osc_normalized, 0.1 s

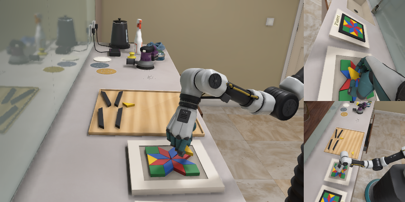R 590 -149 63, -12 -13 -98, 68 71 -18, 15, tips 17 25 106, 17 66 108, 6 44 68, -10 41 61, -21 40 55. Base. Camera 969 542 548, -32 -86 -38, -94 33 6

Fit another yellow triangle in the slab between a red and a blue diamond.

[0.027, 0.091, 0.003, -0.002, 0.002, 0.052, 0.74, 0.000, 0.000, 0.000, 0.000, 0.000, 0.000, 0.000, 0.000, 0.000, 0.000, 0.000, 0.000, 0.000, 0.000, 0.000, 0.000, 0.000, 0.000]
